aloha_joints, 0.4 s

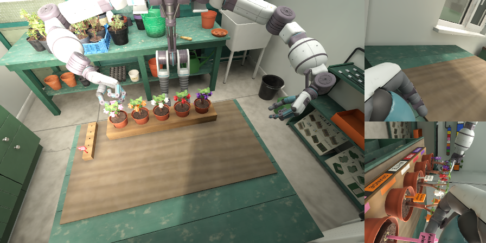R joints 44 77 -50 115 118 -24 -116, 636 -305 181, 82 16 -55, -17 98 3, 13, tips 24 35 133, 26 80 135, 9 56 78. L joints 68 64 -74 60 147 -65 -32, 689 486 110, -26 -71 -65, -94 34 0, 21, tips 21 -29 154, 22 -87 155, 9 -54 93. Torso joints 558. Base. Camera 1236 -17 733, -64 4 -76, 8 100 -1
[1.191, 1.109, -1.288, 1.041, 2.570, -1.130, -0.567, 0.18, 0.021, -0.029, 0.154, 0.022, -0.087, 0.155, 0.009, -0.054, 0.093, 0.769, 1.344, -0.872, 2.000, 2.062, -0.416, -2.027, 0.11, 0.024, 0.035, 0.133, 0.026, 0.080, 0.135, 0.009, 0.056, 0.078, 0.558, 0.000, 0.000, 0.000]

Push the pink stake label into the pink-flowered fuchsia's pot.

[1.190, 1.108, -1.288, 1.040, 2.570, -1.130, -0.567, 0.18, 0.021, -0.029, 0.154, 0.022, -0.087, 0.155, 0.009, -0.054, 0.093, 0.759, 1.340, -0.872, 1.999, 2.064, -0.405, -2.034, 0.00, 0.025, 0.041, 0.130, 0.027, 0.071, 0.132, 0.009, 0.056, 0.078, 0.558, 0.000, 0.000, 0.000]
